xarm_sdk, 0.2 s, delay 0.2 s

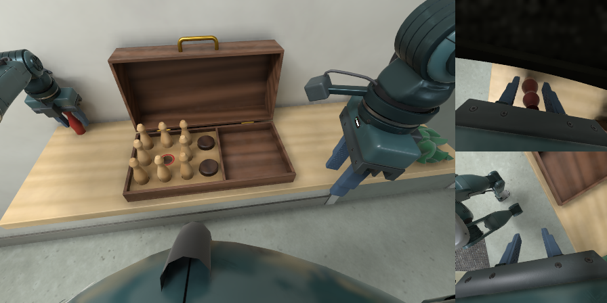R 279 -213 1040, 2 8 -100, 95 -32 -1, 42. L 678 390 891, 21 0 -98, -2 -100 0, 47. Base. Head -8 48. Camera 108 -11 1317, 66 -9 -74, -14 -99 0
right.set_servo_cartesian([279.1, -213.3, 1039.9, -179.6, -4.7, 71.0])
right.set_gripper_position(326)
left.set_servo_cartesian([677.6, 390.3, 890.7, -180.0, -12.2, -0.9])
left.set_gripper_position(360)
base.move(0.0, 0.0, 0.0)
head.move(-8.0, 47.9)

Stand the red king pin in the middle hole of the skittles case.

right.set_servo_cartesian([279.0, -213.3, 1039.9, -179.6, -4.7, 71.0])
left.set_servo_cartesian([677.3, 391.3, 888.4, -179.8, -12.0, -0.8])
left.set_gripper_position(305)
head.move(-8.1, 47.9)
